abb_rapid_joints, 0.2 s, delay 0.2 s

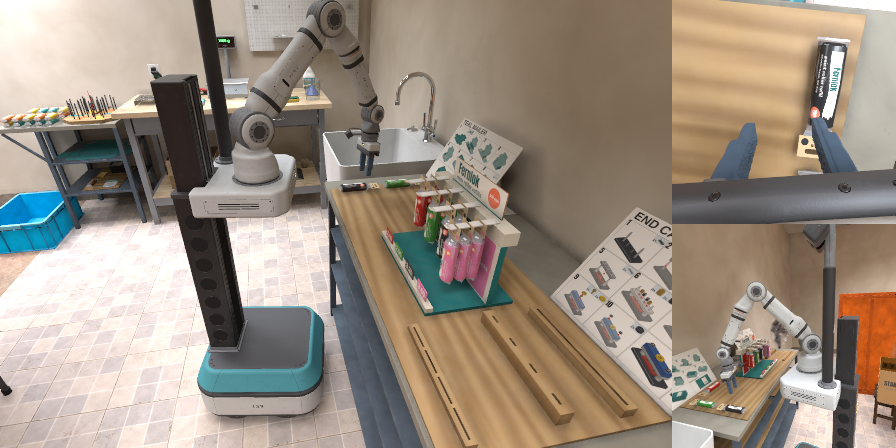R joints -34 39 114 0 34 14, 438 254 930, -9 -7 -99, -36 93 -3, 51. Torso joints 606. Base. Camera 316 -1125 1491, 0 86 -51, 100 -1 -1
MoveAbsJ [-34.0,38.7,114.3,-0.4,33.7,13.6], vmax, fine, tool0;
g_MoveTo 51.1;
Set_torso [606.0];
Set_base [0.0,0.0,0.0];

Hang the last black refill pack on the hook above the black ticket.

MoveAbsJ [-36.6,43.3,108.3,4.3,37.9,12.7], vmax, fine, tool0;
Set_base [0.2,0.0,0.0];
